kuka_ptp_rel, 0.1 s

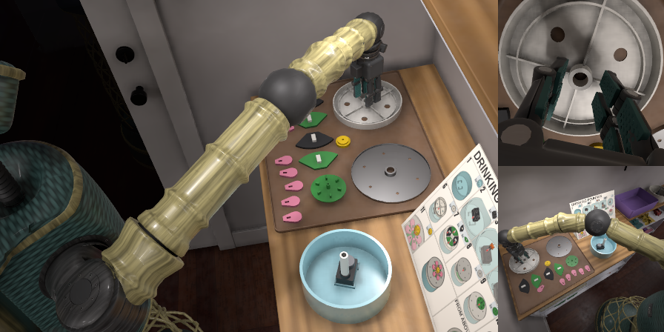R joints 106 -3 31 44 -31 -68 34, 1000 -5 52, 0 1 -100, -17 -99 -1, 42. Torso joints 628. Base. Camera 90 -832 1142, 33 59 -74, 76 -63 -16

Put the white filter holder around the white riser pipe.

PTP_REL {A1 -0.41, A2 -0.07, A3 -0.12, A4 -0.25, A5 0.01, A6 0.21, A7 -0.09}
